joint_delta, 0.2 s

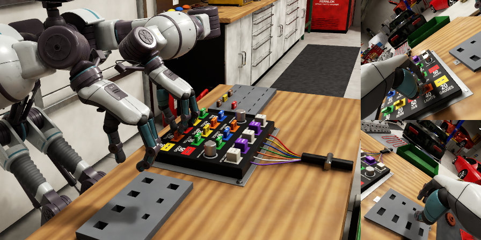R joints 131 66 -79 101 -103 73 -149, 805 -376 141, 0 0 -100, 99 11 0, 37, tips 22 30 153, 33 87 155, 9 86 154. L joints 134 25 -89 114 58 -95 94, 715 -70 74, 5 1 -100, -99 -11 -5, 6, tips 22 -45 153, 35 -72 154, 3 -71 155. Torso joints 275. Base. Camera 1290 -915 525, -51 76 -39, 84 54 -4

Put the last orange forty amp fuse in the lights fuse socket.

R497498498499497497501501t500500500i500500500m500500500 L502550509521507509471507t500504499i500496501m500497500 T503 B500500500
